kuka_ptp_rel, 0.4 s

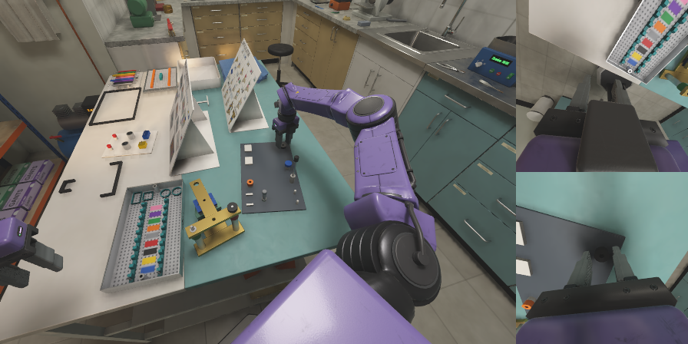R joints 110 58 42 58 92 84 -24, 550 -559 32, 0 0 -100, -17 -99 0, 39. L joints 141 43 49 111 -30 -93 70, 454 186 201, 0 0 -100, -16 -99 0, 42. Torso joints 737. Base. Head -40 49. Camera 111 -51 600, 51 -42 -75, -64 -77 0

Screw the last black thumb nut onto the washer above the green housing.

R: PTP_REL {A1 -0.99, A2 -0.13, A3 0.23, A4 -0.24, A5 0.46, A6 -0.84, A7 0.22}
L: PTP_REL {A1 -0.07, A2 -0.10, A3 0.02, A4 -0.10, A5 0.02, A6 0.01, A7 -0.02}
